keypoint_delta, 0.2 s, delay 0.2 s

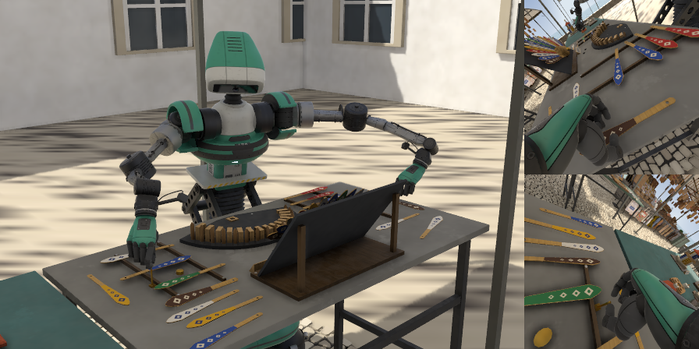R -314 697 1501, 0 100 0, 1 0 -100, 6, tips 18 32 107, 18 62 108, 6 43 74, -10 40 66, -22 39 60. L 525 733 2172, -9 99 10, 77 1 64, 17, tips 17 -25 107, 17 -69 108, 6 -43 74, -10 -40 66, -21 -39 60. Base. Camera 757, 0 28 96, 100 1 0

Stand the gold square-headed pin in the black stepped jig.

R500519500501499503501499494t500500500i500501500m500500500r500500499l500500500 L500500500503500503496500497t500500500i500500500m500500500r500500499l500500500
